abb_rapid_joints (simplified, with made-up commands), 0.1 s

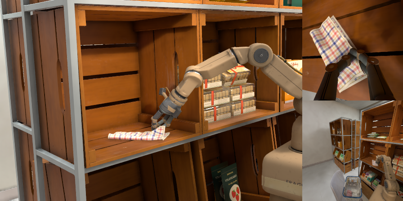R joints 52 39 78 -34 35 150, 328 -424 906, 18 -59 -79, -94 12 -31, 0, tips 0 -3 123, 10 1 124, -10 5 125. Torso joints 350. Camera 1243 392 1220, -73 -66 -18, -67 74 -3
MoveAbsJ [52.0,38.5,77.5,-34.5,35.1,150.4], v10, fine, tool0;
g_MoveTo 0.0;
Set_thumb [0.0,-2.7,123.3];
Set_index [9.7,1.0,123.8];
Set_middle [-9.7,5.2,124.6];
Set_torso [350.4];

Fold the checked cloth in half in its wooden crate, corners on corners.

MoveAbsJ [52.2,37.9,79.9,-36.3,32.7,155.2], v100, fine, tool0;
Set_thumb [0.0,5.5,119.5];
Set_index [9.7,-5.5,120.8];
Set_middle [-9.7,-2.6,121.0];
